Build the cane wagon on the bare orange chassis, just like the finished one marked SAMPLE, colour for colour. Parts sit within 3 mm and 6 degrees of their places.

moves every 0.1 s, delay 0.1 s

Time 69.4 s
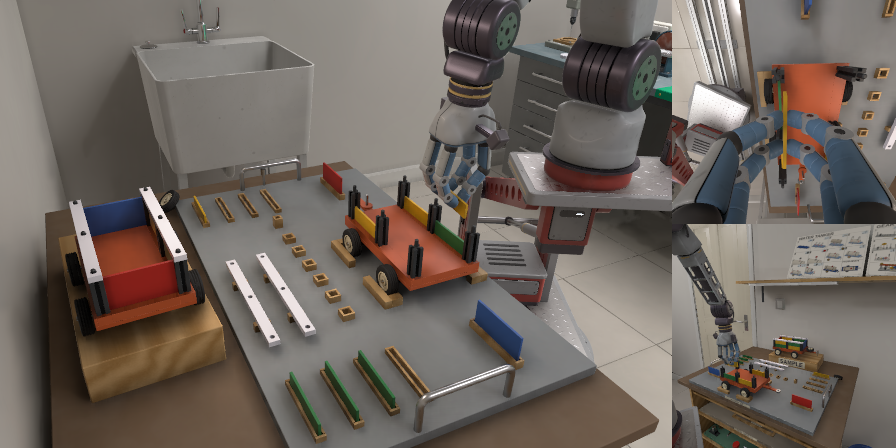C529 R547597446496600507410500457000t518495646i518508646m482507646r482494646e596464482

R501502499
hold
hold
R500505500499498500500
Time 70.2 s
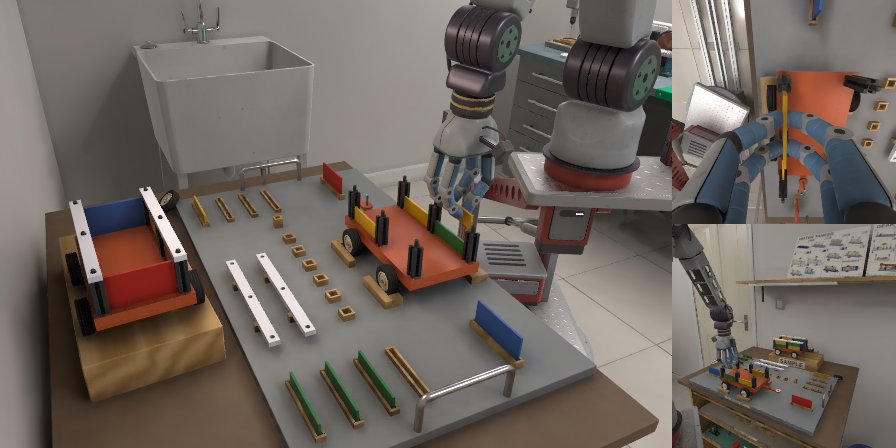C529 R548602445498600505411500454000t518495646i518508646m482507646r482494646e594465480

R500508499t500524486i500463475r500532477
hold
hold
hold
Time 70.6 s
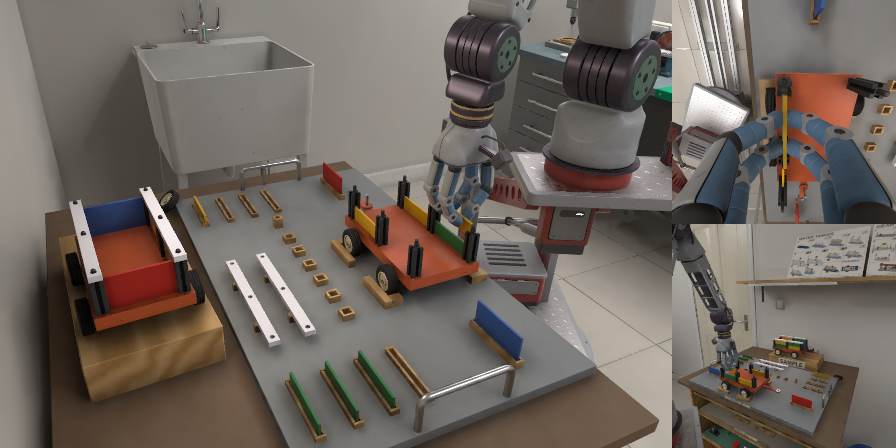C529 R548604445498600505411500454000t518495646i518508646m482507646r482494645e592466479

hold
R501506501496500499500
R500511502493501499500t500518490i500471483m500473484r500525484
R499513503t500506497i500489496m500490496r500509496
R499510501t500499500i500500501m500500501r500500501
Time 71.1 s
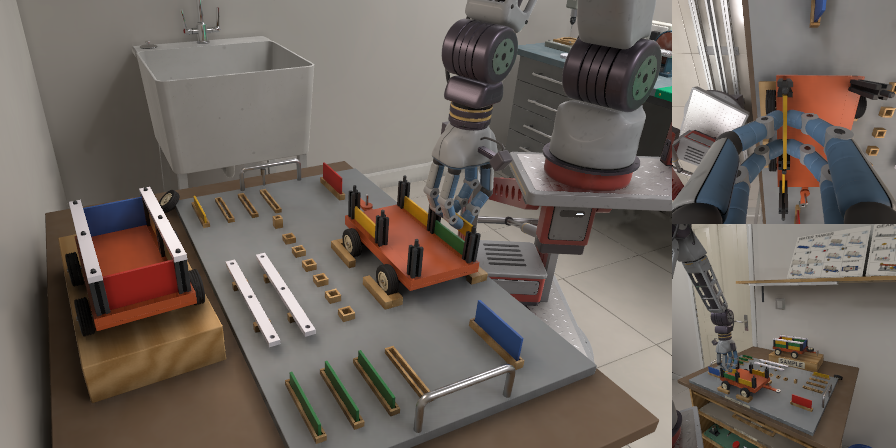C529 R548606445499600500411499455000t518495646i518508646m482507646r482494645e591466479

R500506500i500501500m500501500r500500499
Rr500500499
Rt500500499i500501499m500501499r500500499
Rt500498499i500502499m500502499r500498499
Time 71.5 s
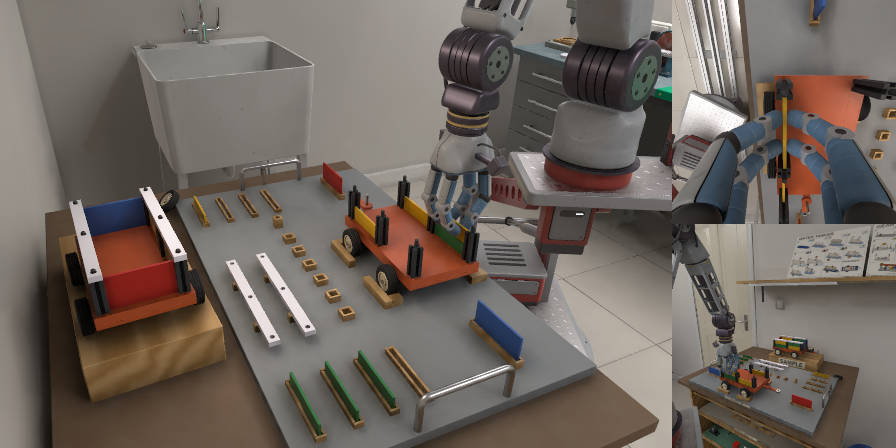C529 R548609445498600499411498455002t518493647i518510647m482509647r482491646e589467478

Rt500492499i500506499m500507499r500493500
Rt500490500i500507500m500508500r500491501
R500494499t500494501i500504500m500505501r500494501
R500485499m500501501r500498501
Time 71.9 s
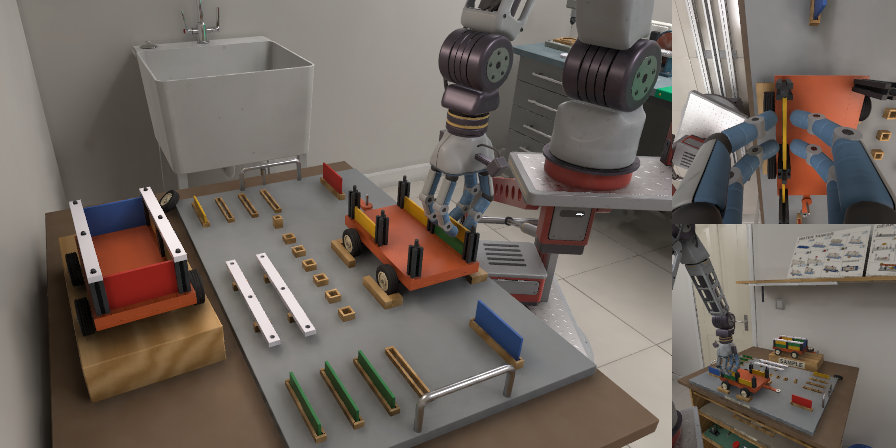C529 R548609445499600499411498455015t518484646i518516646m482515646r482485646e589467478

R494477490
R486474475t500501500i500499500m500499500
R477480458
R473489448500501500500
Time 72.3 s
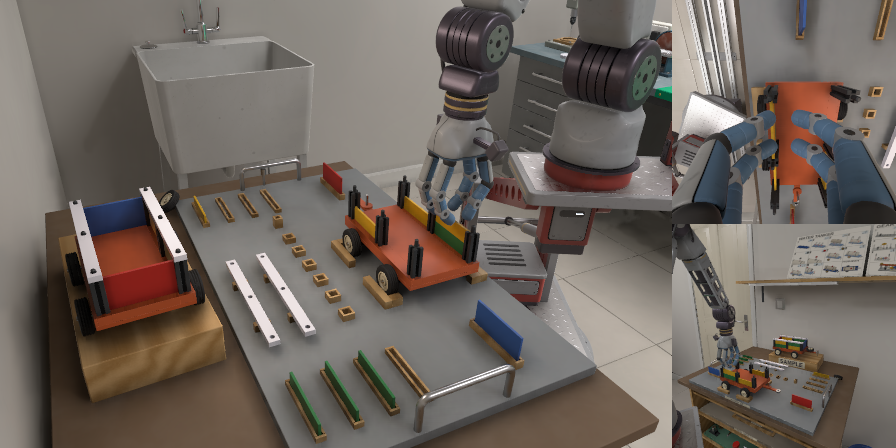C529 R545600439498600499411498455016t518484647i518516646m482515647r482484647e593465480

R469500443
R469505442
R468510442
R469513443500501500500
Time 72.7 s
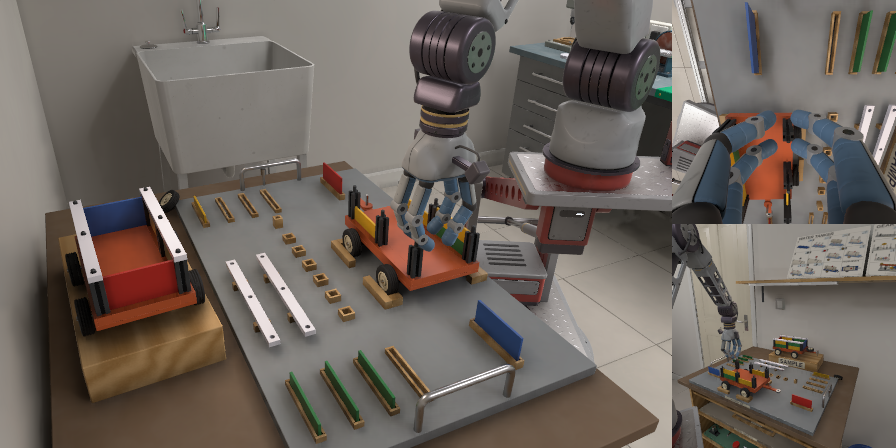C529 R533600416499600499410499456015t518484647i518515646m482515647r482484647e585472468

R469518444
R470522445
R472527448499500500500
R474532452
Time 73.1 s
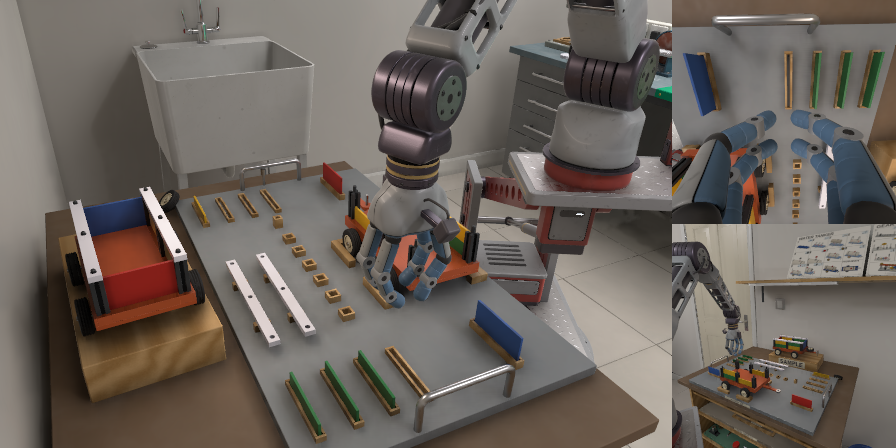C529 R521607393499600500410499457015t518485647i518515646m482515647r482484647e574487452

R480533463500501500500
R488531477
R494521490
hold
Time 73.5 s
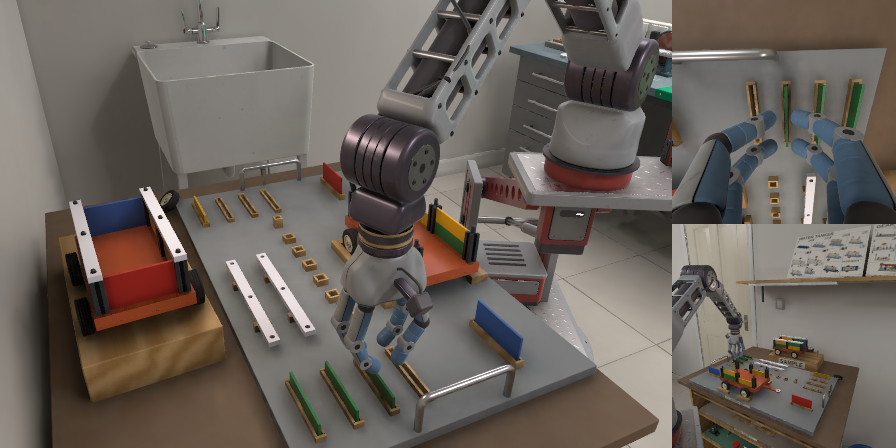C529 R515620380500600501409500458015t518485647i518515646m482515647r482484647e566503440

R499502500499500500500
hold
hold
R501508500
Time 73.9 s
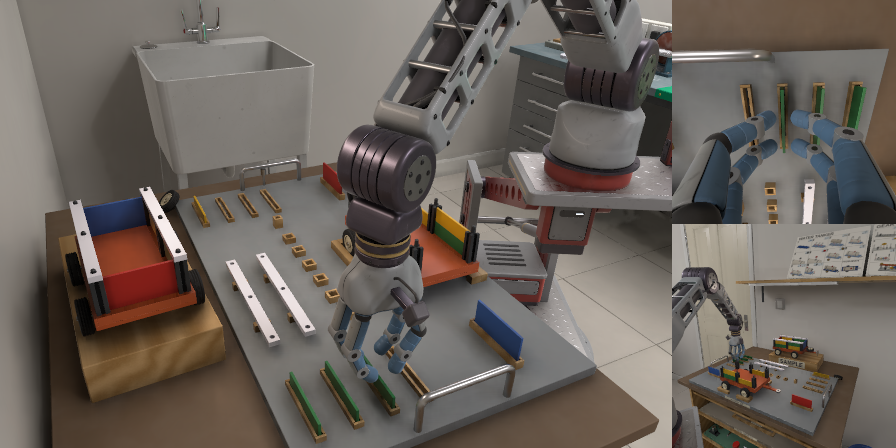C529 R514621380500600500409500458015t518485647i518515646m482515647r482484647e565505439

R501515500t500502500i500499500m500498500r500502500
R501518500t500505500i500496500m500495500r500505500
R500514500t500505500
R500508500t500505500i500495500m500495500r500505500
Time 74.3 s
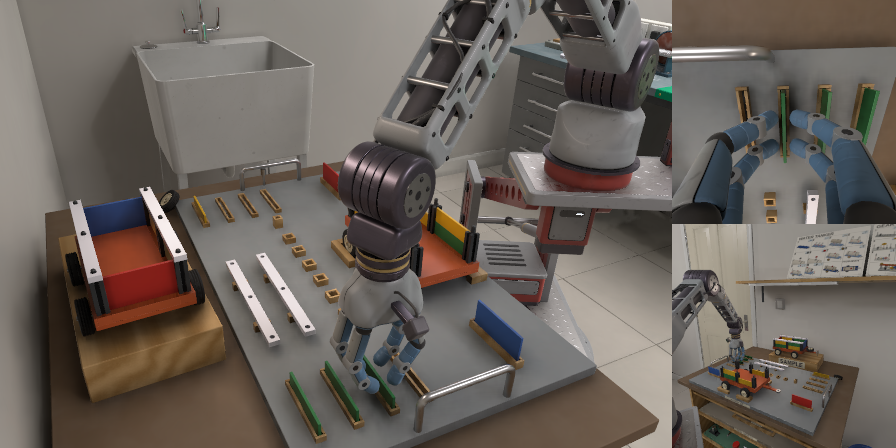C529 R514626380500600500409500458010t518488647i518514646m482513647r482487647e564507438

Rt500505500i500495500m500495500r500505500
Rt500505500i500495500m500495500r500505500
Rt500505500i500495500m500495500r500505500
Rt500505498i500494497m500493497r500507497
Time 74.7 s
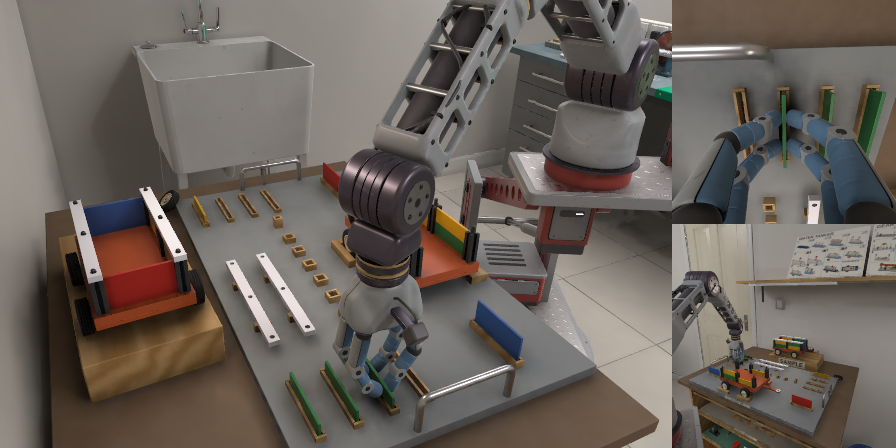C529 R514628380500600500409500458001t518492647i518509647m482509647r482491647e564508437

R500496501t500514492i500480489m500480489r500520489
R500487502t500522486i500468480m500468479r500531480
R502474509t500524484i500466477m500465476r500534477
R504463522m500466477
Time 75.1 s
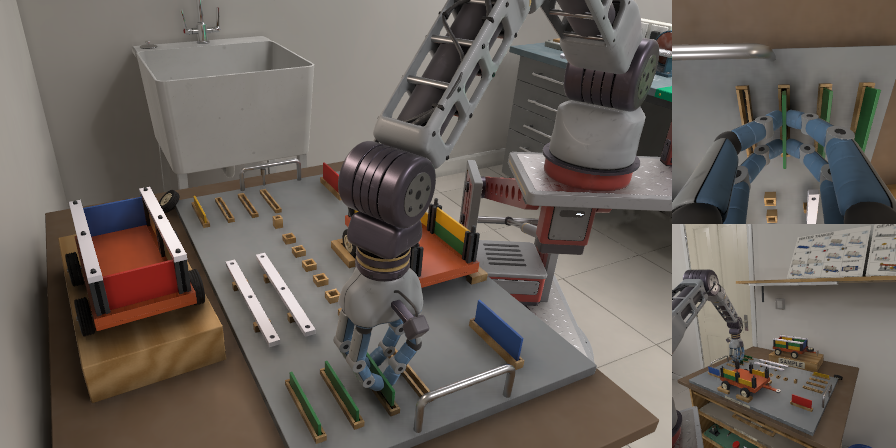C529 R514625380500600500409500458000t518494646i518508646m482507646r482493646e564507438

R507458536501500501500t500523486r500533478
R510458545502500501500
R512461550503500501500
R511464553
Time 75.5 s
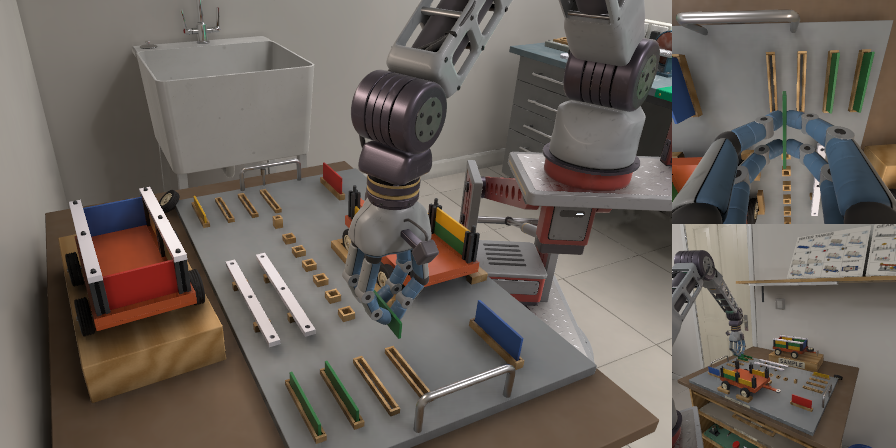C529 R517608395498600501409499458000t518494646i518508646m482507646r482494646e570492448

R512468555503500500500
R512472557503500501500
R513479557503500501500
R513488557503500501500
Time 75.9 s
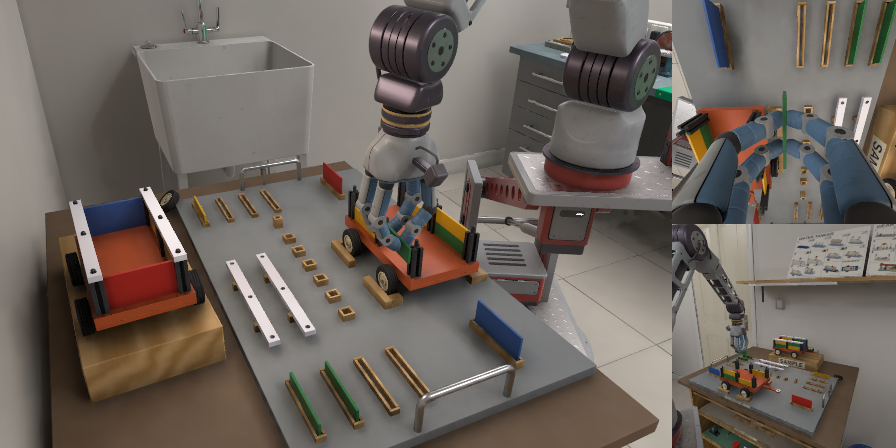C529 R522596417497600503409498458000t518494646i518508646m482507646r482494646e578477464

R511500547
R507512530502500500500
R503515514
R501509505
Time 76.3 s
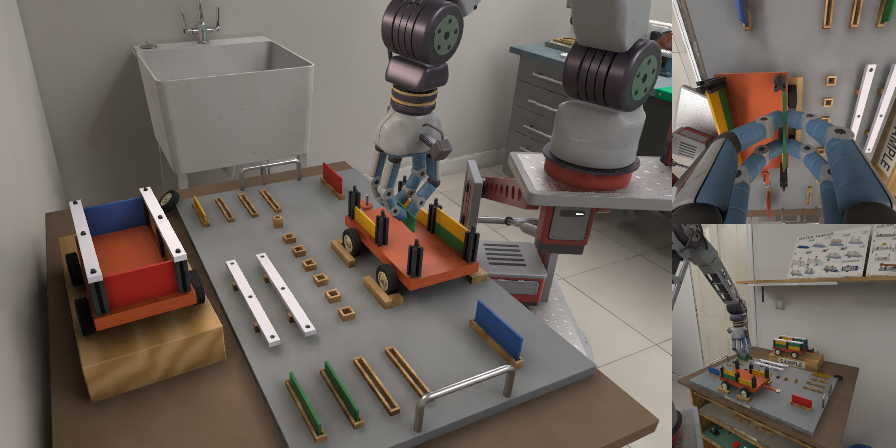C529 R525597434496600506409499458000t518494646i518508646m482507646r482494646e583471474

R500502501
hold
hold
R500505501501499498500
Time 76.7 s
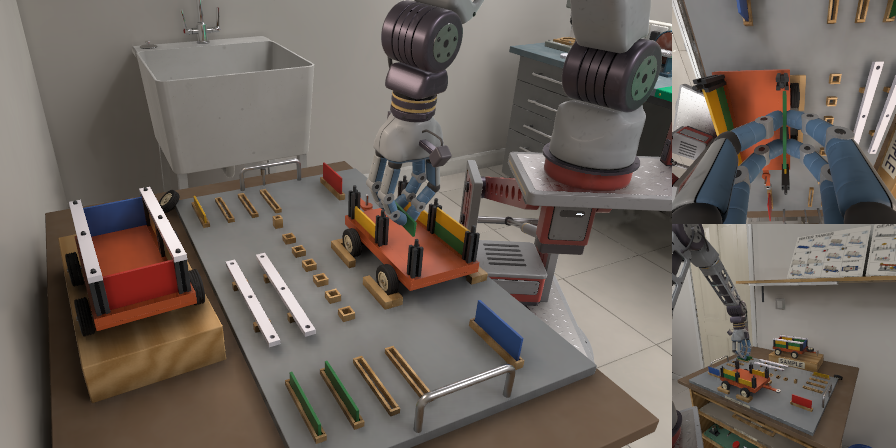C529 R525598434496600506409499458000t518494646i518508646m482507646r482494646e582471473

R500511501502498496500
R500513500
R501509499
R502508498500500499500
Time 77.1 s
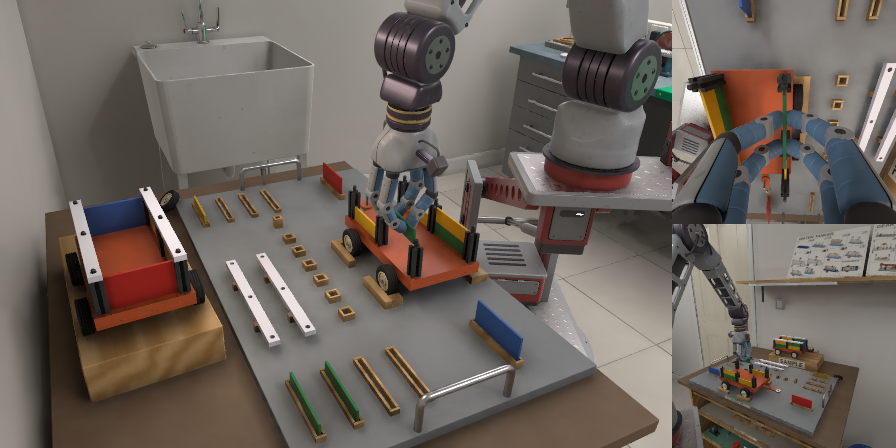C529 R525602435500600508410503456000t518494646i518508646m482507646r482494646e579473471

R501508499
R500505499
hold
hold
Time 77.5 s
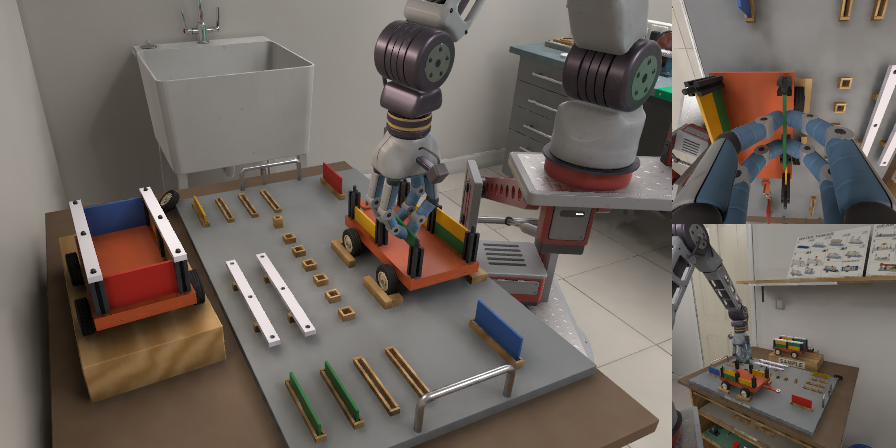C529 R526604434500600508410504456000t518494646i518508646m482507646r482494646e578475470

hold
R500497500
R500492500
R500487500
R500487500
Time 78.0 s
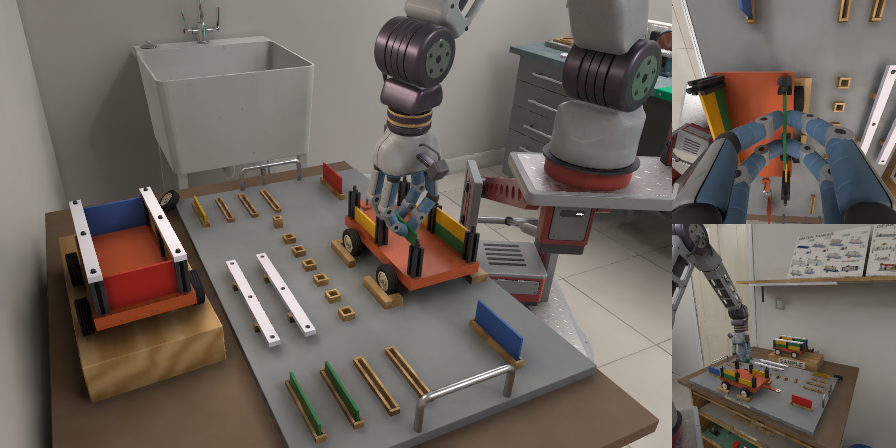C529 R526602434500600508410504456000t518494646i518508646m482507646r482494646e579474470

R500491500
hold
hold
hold
R499501502499499503500
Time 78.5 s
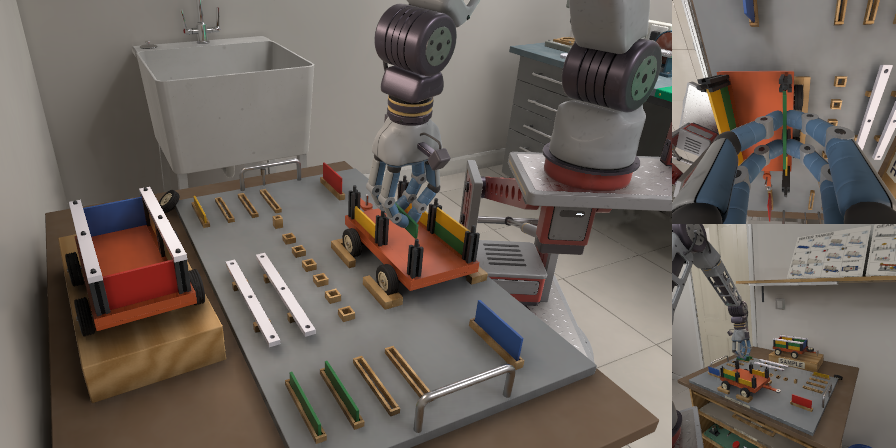C529 R526599434500600508410504456000t518494646i518508646m482507646r482494646e580473472

R499501503498499505500
R500503503
R500507501499500502500
R500509499
